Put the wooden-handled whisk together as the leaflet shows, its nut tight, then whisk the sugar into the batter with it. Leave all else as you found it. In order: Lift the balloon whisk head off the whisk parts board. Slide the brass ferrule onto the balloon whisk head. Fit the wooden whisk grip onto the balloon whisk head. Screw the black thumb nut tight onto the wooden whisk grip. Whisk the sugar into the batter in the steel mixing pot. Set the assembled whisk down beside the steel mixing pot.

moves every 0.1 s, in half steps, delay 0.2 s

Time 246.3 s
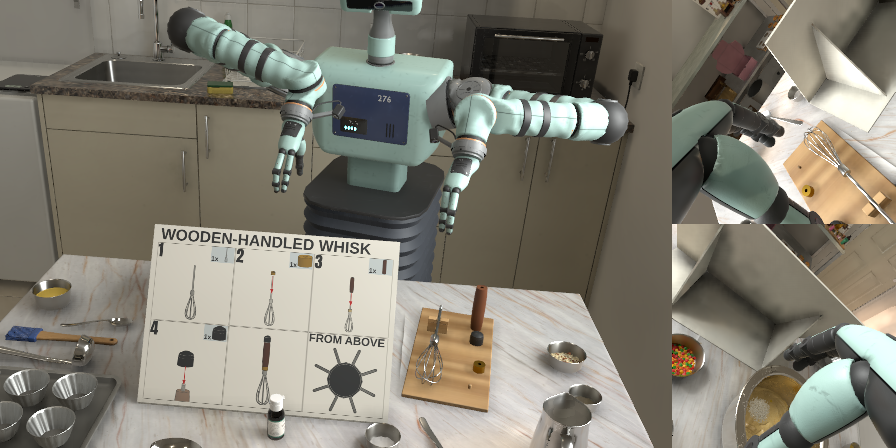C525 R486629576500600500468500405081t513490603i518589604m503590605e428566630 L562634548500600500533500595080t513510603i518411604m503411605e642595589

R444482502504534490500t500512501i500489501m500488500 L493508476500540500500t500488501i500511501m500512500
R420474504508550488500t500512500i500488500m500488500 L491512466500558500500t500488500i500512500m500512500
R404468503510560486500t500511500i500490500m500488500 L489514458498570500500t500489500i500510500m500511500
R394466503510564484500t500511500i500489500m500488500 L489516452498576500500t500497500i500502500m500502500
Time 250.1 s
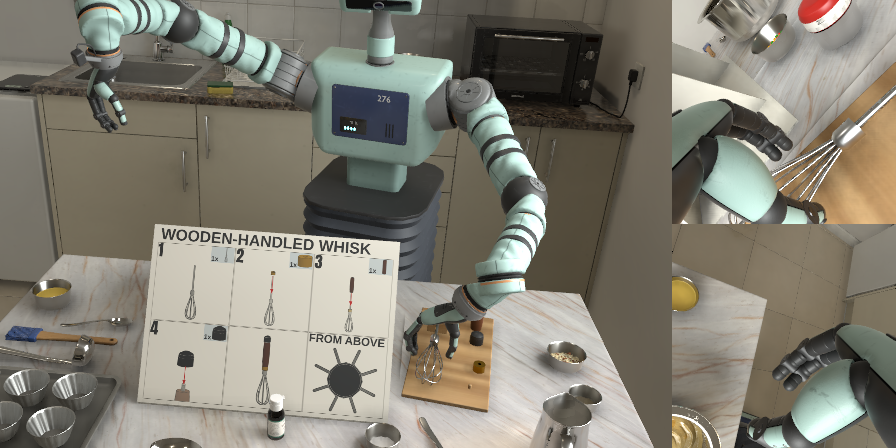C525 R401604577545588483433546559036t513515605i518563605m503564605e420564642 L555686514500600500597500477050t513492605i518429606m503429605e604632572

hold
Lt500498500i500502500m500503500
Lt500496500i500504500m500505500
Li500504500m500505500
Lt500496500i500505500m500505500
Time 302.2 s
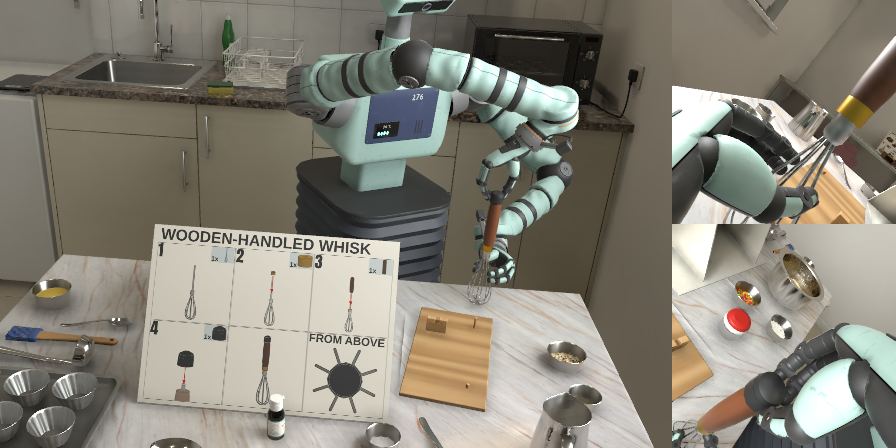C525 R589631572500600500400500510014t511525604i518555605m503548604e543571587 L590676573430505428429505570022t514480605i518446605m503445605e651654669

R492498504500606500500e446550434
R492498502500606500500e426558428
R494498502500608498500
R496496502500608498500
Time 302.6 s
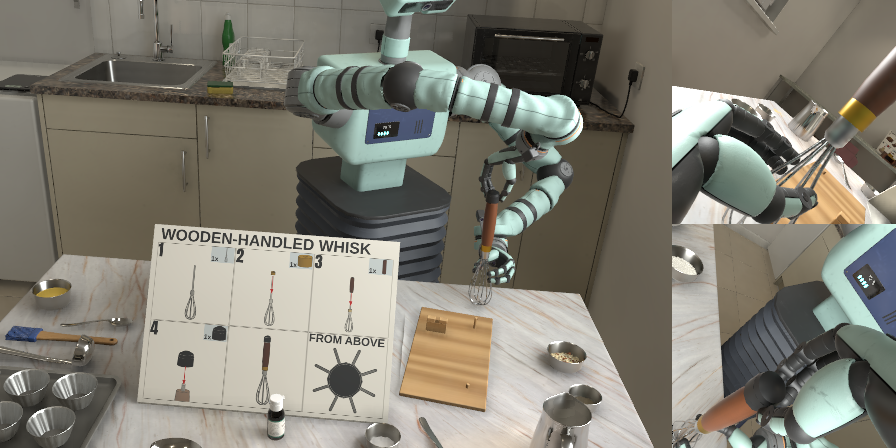C525 R589631572499600499440500580013t512526604i518556605m503547604e537581577 L590676573430505429429505570022t513480605i518446605m503444605e651654669

R498496502500608496500
R498496502500608496500
R498496502500608496500
R500496502498608496500
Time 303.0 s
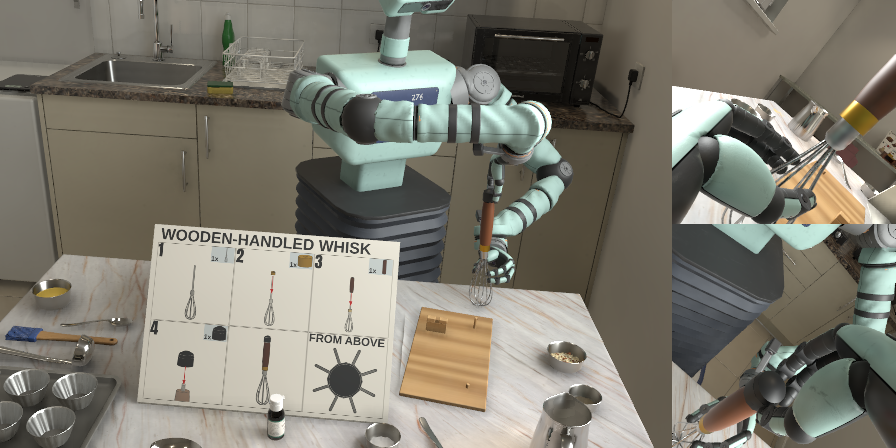C525 R588631572498600499518501598013t512526604i518556605m503547604e517593564 L590676573430505429429505570022t512480605i518447605m503444605e651654669

R500496502498606496500
R500496504500594496500e448516494
R500494504500576496500
R502496504498544496500
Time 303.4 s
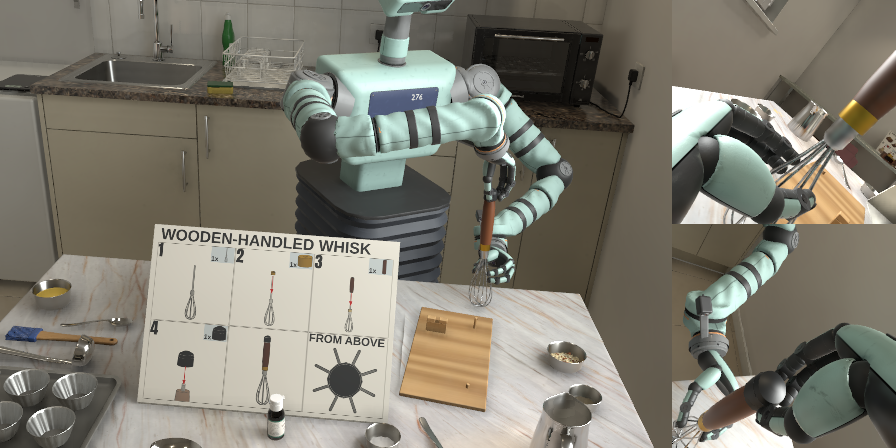C525 R588631572498600500585502553013t512526604i518555605m503547604e500601559 L590676573430505429429505570022t512480605i518447605m503444605e651654669

L498496502500498500500
R500496502500502500500
Ri499491498m500499500
Rt502506499i500493499 Lt502486496
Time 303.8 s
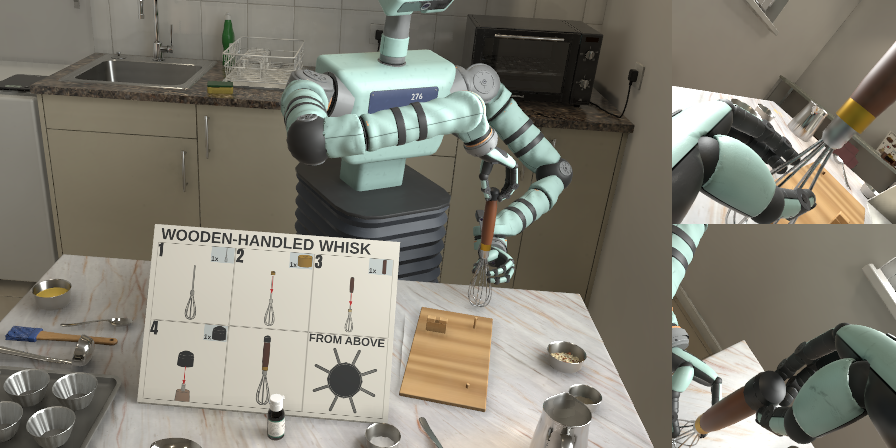C525 R589631572500600500598500519013t512526604i518555605m503547604e495601559 L590676573431505428428505570022t512480605i518447605m503444605e651654669

Rt501502500i500498500m501500500
R498496504500498500500t500499500i500501500m500501500
R496496504500494500500i500502500m500502500
R496496506500488500500t500499499i500502499m499503500
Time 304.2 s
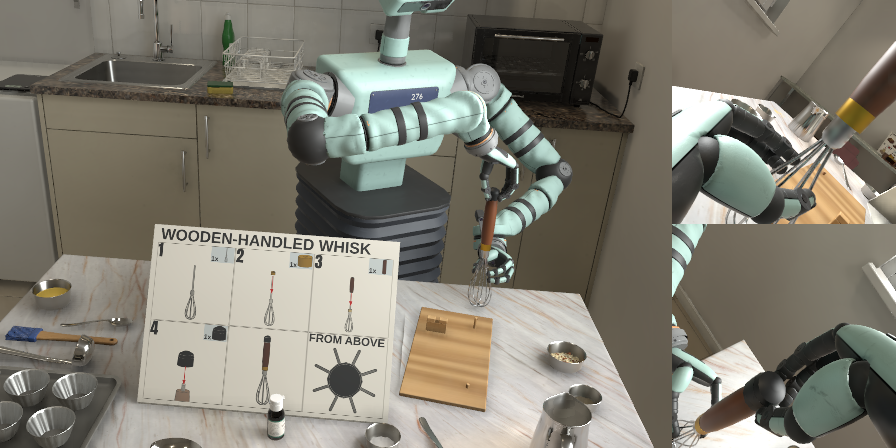C525 R589631572500600500598500519014t512525604i518555606m503546604e495601559 L590676573431505428428505569022t512480604i518447605m503444605e651654669

R496496508500466500500t500498499i500502499m500504500
R496496508500440500500t500494500i500505500m500508501 L500498502
R498498506500414500500t500490500i500510500m500515501
R498498506500394500500t501491501
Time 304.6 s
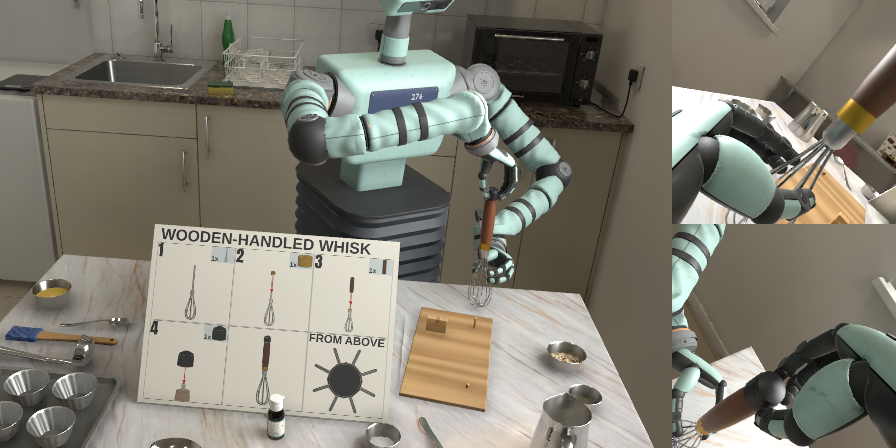C525 R588631573500600500595500533018t512523604i518558605m503549604e496601559 L590676573431505428428505569022t512480604i518447605m503444605e651654669

R498496504500388500500i500504500m500509500
R500496502500386500500i500499500m500504500 Lt503486497
R500496502500384500500
R500496502500386500500i500499500
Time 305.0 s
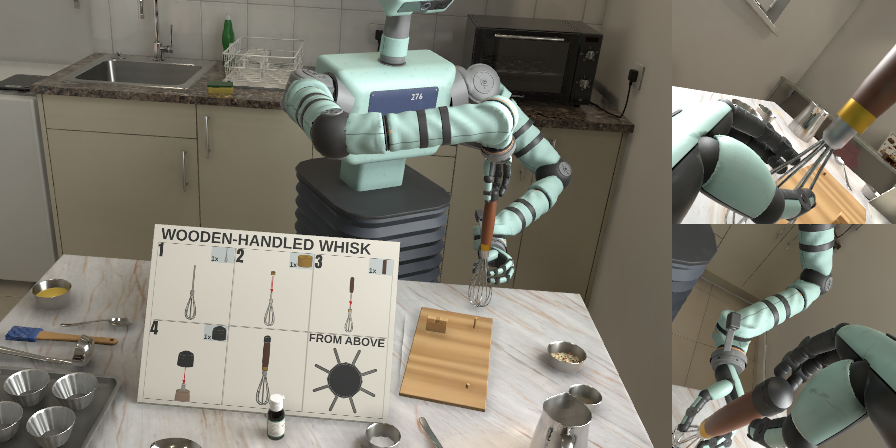C525 R588631574500600500547500588039t513514604i518567605m503563605e509597561 L590676573431505428428505569022t512480604i518447605m503444605e651654669

R498496502498388500500 L498496502
R498494504498386500500
R498494504498386500500
R498496502496386500500
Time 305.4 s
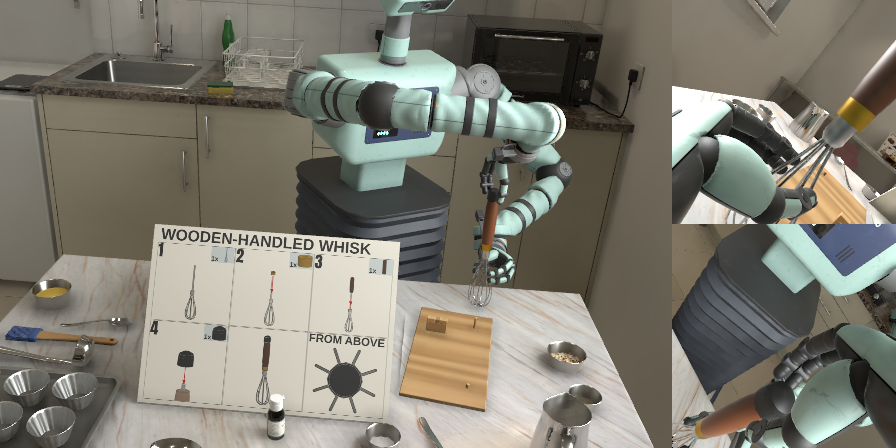C525 R588631573501600501462499592040t513513605i518565605m503565605e530585571 L590676573431505428428505569022t513480604i518447605m503444605e651654669

R496496500496386500500
R494496500496384500500
R494498500496384500500
R496498498498386500500
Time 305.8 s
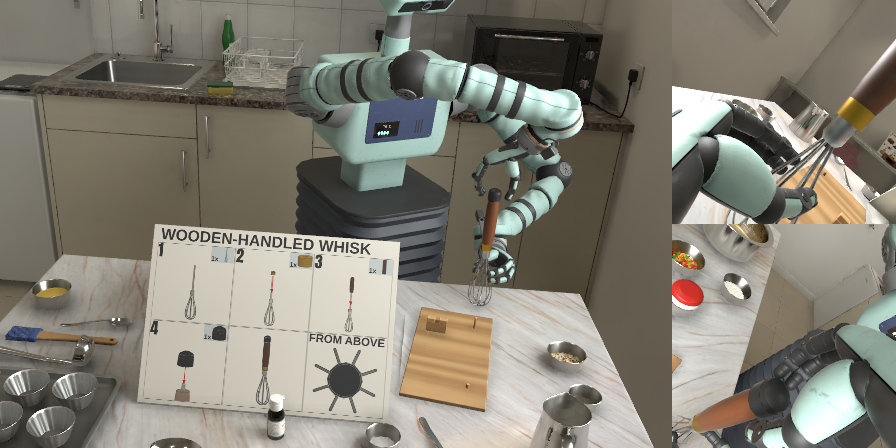C525 R589631574501600501405500530040t513513605i518565605m503565605e543573585 L590676573431505428428505569022t513480604i518447605m503444605e651654669

R496496500498386500500e466466489
R498496502498386500500
R498496502500388500500
R498496502500390498500
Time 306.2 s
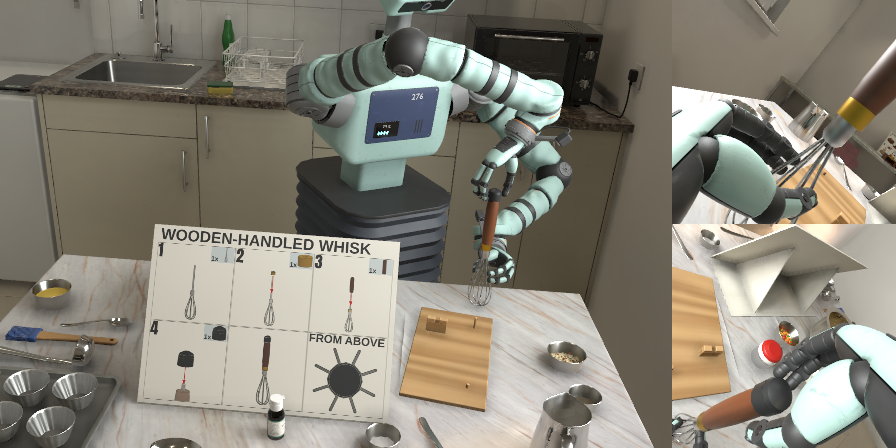C525 R589631573500600501417500445040t513513605i518565605m503565605e538564586 L590676573431505428428505569022t513480604i518447605m503444605e651654669

R496496502500388498500
R496496502500388498500
R496498502502388498500e412518447
R496498502502388500500
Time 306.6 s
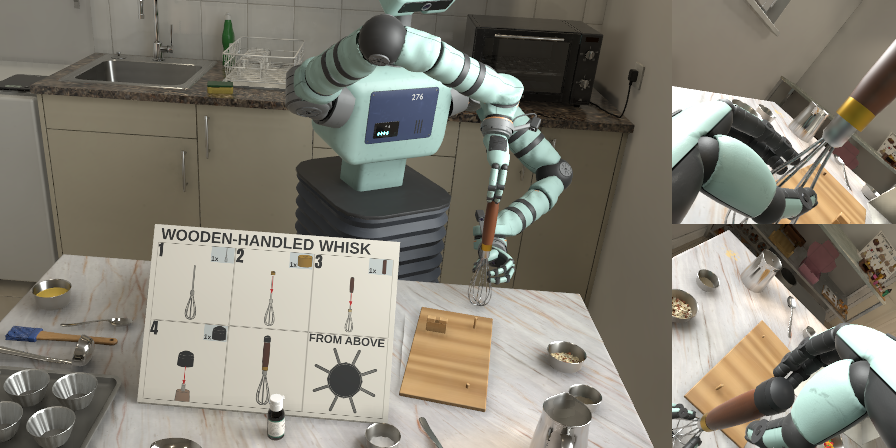C525 R589631574499600500490500401040t513513605i518565605m503565605e524558580 L590676573431505428428505569022t513480604i518447605m503444605e651654669

R496498498502388500500
R496498498502390498500
R496498500502402498500
R498498500502422498500
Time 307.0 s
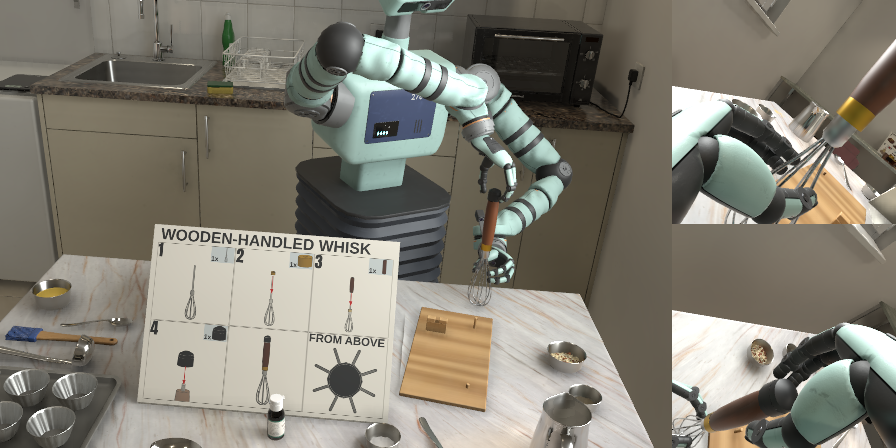C525 R589631574499600500570501429040t513513605i518565605m503565605e505562570 L590676573431505428428505569022t513480604i518447605m503444605e651654669

R500496498502456498500
hold
hold
hold
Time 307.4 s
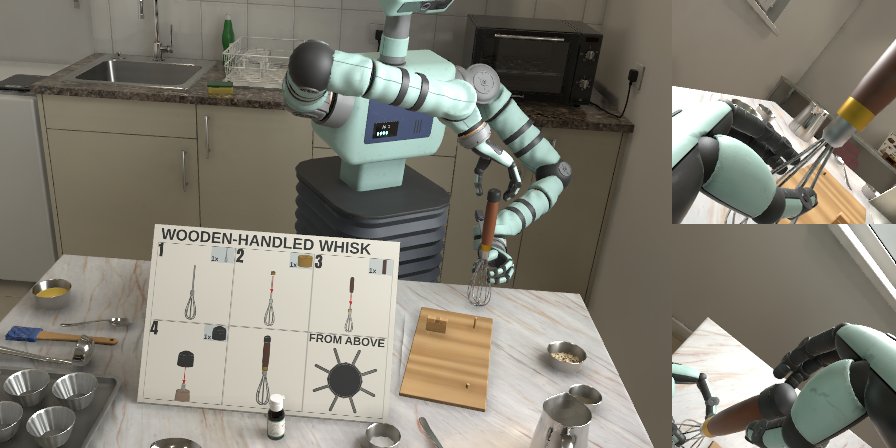C525 R588630574500600499598500479040t513513605i518565605m503565605e495569565 L590676573431505428428505569022t513480604i518447605m503444605e651654669

hold
hold
R498500502500500500500
R496500502
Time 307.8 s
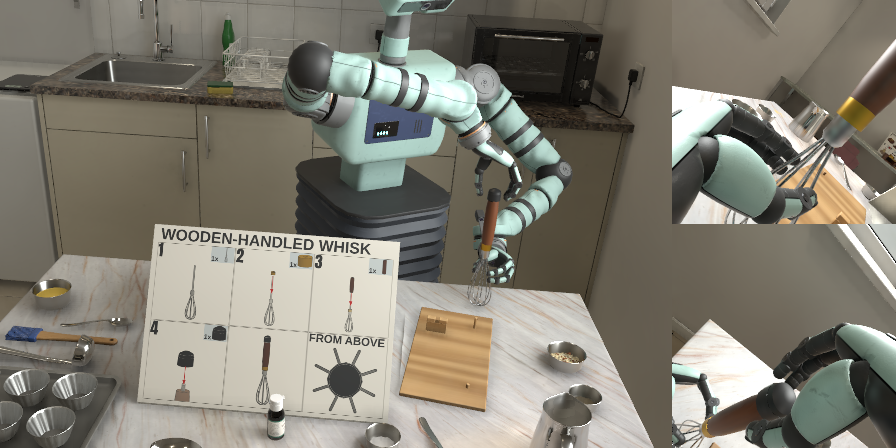C525 R588630574500600500598500479040t513513605i518565605m503565605e495569565 L590676573431505428428505569022t513480604i518447605m503444605e651654669

hold
R498498502
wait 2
R500496498t500506499i500495500m500496500
R502496496t500506499
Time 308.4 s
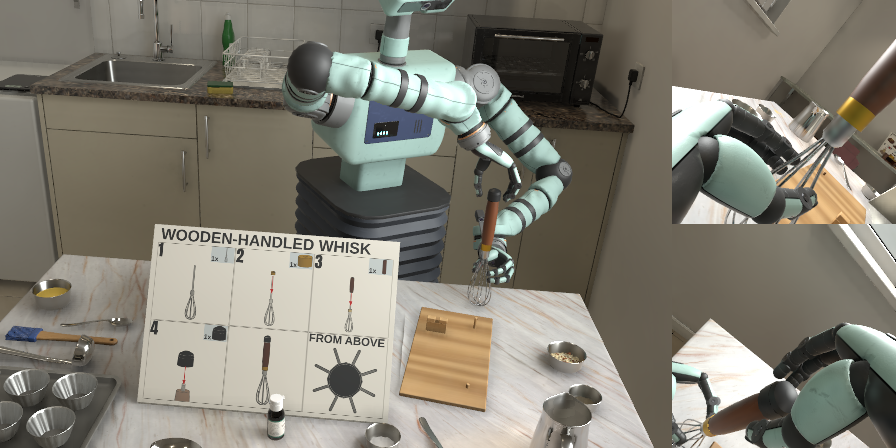C525 R588631574500600500598500479040t513513605i518565605m503565605e494570565 L590676573431505428428505569022t513480604i518447605m503444605e651654669

Rt500505500m500496500
Rt500504500i500496500m500496500
R498498502i500496500m500496500
Rt500503500i500496500m500496500
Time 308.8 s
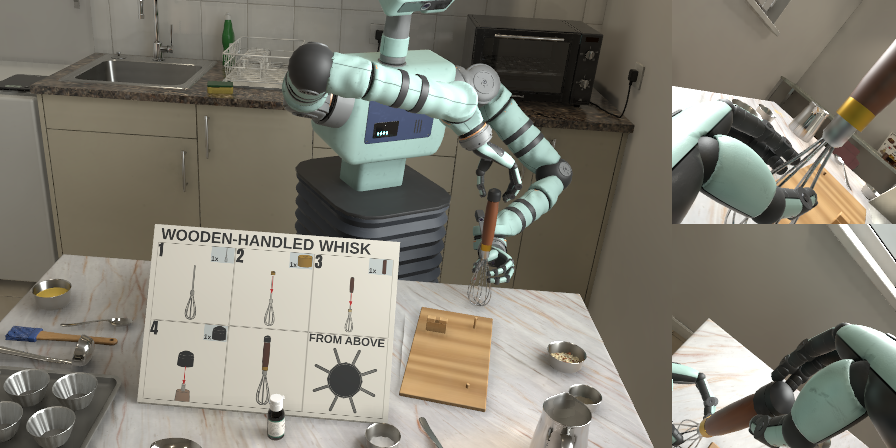C525 R589631573500600500598500479031t513518604i518561605m503561605e495570565 L590676573431505428428505569022t513480604i518447605m503444605e651654669

Rt500503500i500496500m500496500
Rt500503500i500496500m500496500
Rt500499500i500498500m500496500
R498498502500502500500i500501500m500496500
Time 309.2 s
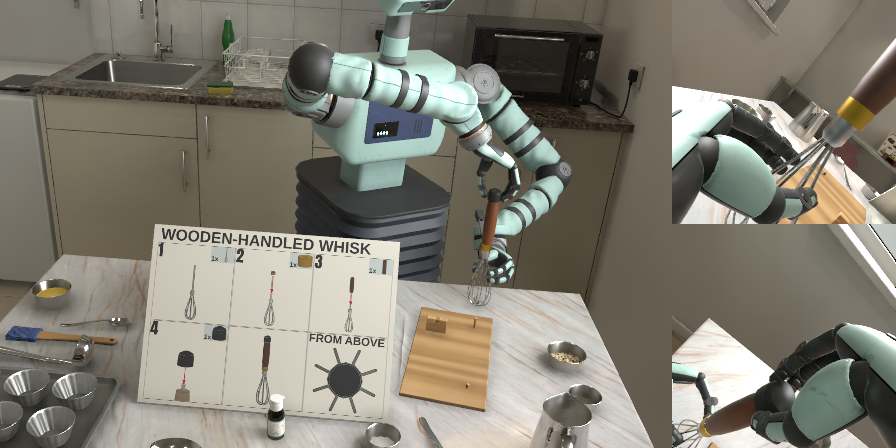C525 R589631573500600500598500479023t513521604i518557605m503557605e495570565 L590676573431505428428505569022t513480604i518447605m503444605e651654669

R498498502500520500500t500506499i500497499m500499500
R498496502500544500500t501513497i500493498m500499499
R500496502500572500500t501511498i500494499m500500499
R502498502500596502500t501510498m500497499
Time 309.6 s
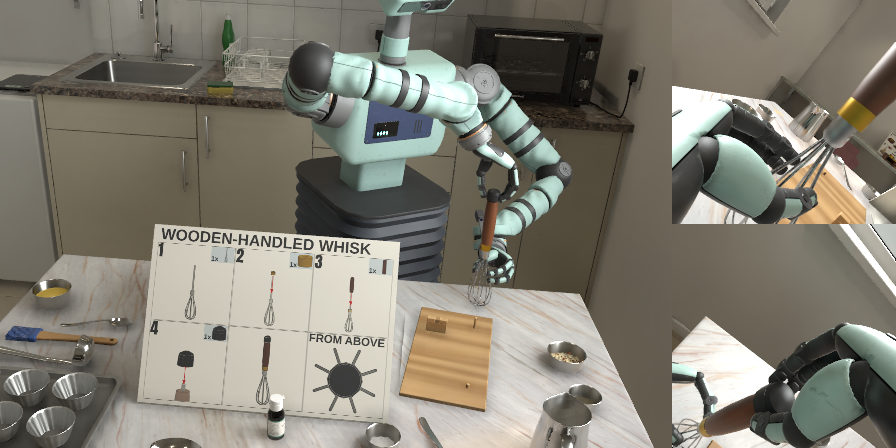C525 R589631573500600500596500473023t513520604i518555605m503554605e495569566 L590676573431505428428505569022t513480604i518447605m503444605e651654669

R502496502500608500500t502511497i499494498m500496498
R500496502498608500500t502512497i499492498 Lt500486497m501506498
R500498500498608502500t503514496i499491497m501495498
R498498500498610502500
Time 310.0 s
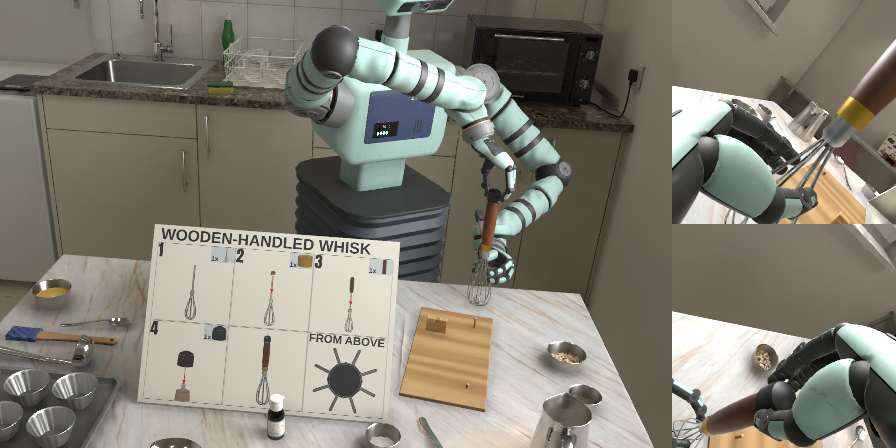C525 R589631573500600502559501419020t512523604i518554605m503555605e507562571 L590676573431505428428505569022t513480604i518447605m503444605e651654669

R496496502498610502500t503516496i499490497m501494498
R496496502498608502500
R496498502500608502500
R496498502500608502500
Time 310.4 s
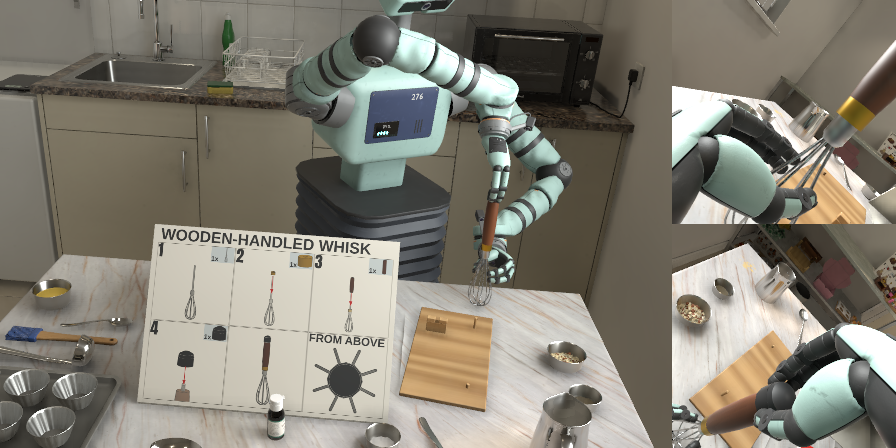C525 R589631572500600501479501402019t512523604i518553605m504555605e526559580 L590676573431505428428505569022t513480604i518447605m504444605e651654669

R496498502500608502500
R496498502500608500500
R496496502498606500500e530546503
R494498500500606502500
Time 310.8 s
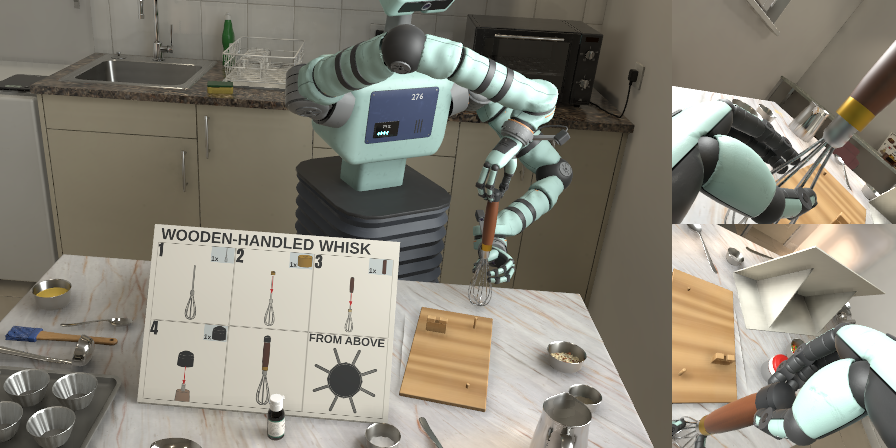C525 R589631572500600501413500450019t512523604i517554605m504555605e539564587 L590676573431505428428505569022t513480604i518447605m504444605e651654669

R494498502500606500500
R496498502500606500500
R494498502500606500500
R492498504500606500500
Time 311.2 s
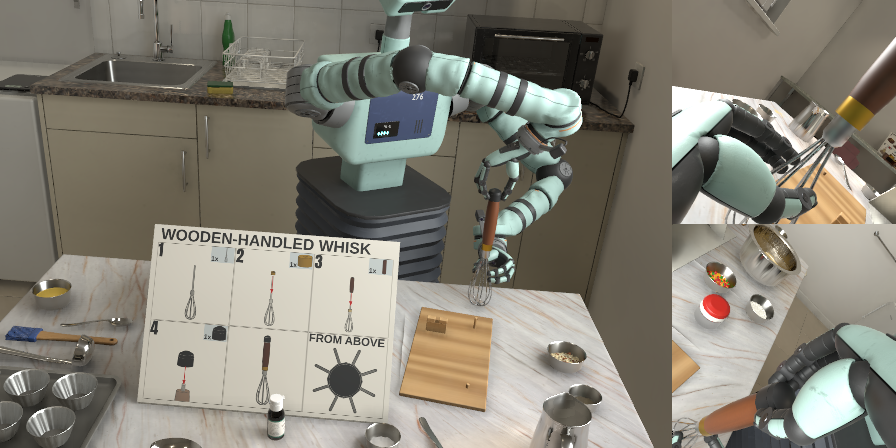C525 R589631572500600500405500530019t512523604i517554605m504555605e543574586 L590676573431505428428505569022t513480604i518447605m504444605e651654669

R492498504500606500500
R494498502500606500500e416558433
R496498502500608498500
R496496504500608496500t504515495i500490497m500494498
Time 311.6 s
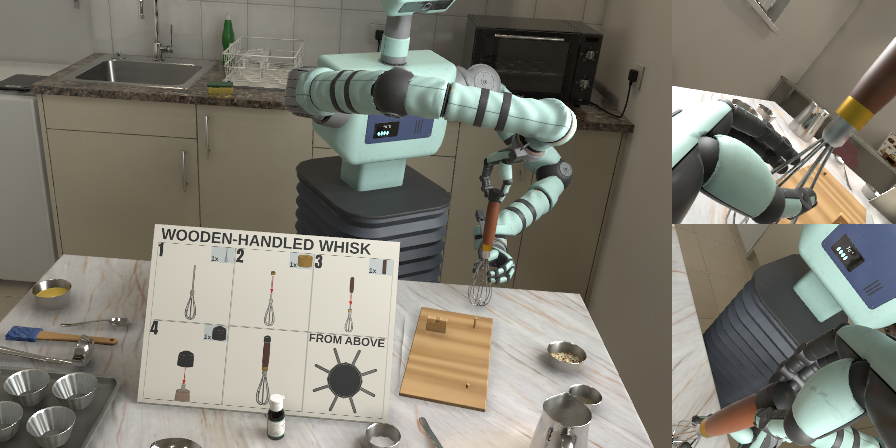C525 R588631573499600499457500590019t512523604i517554605m504555605e532583573 L590676573431505428428505569022t513480604i518447605m504444605e651654669

R498496504500608496500
R498498504500608498500
R500496504500608498500
R500496504498606496500 Lt502486497
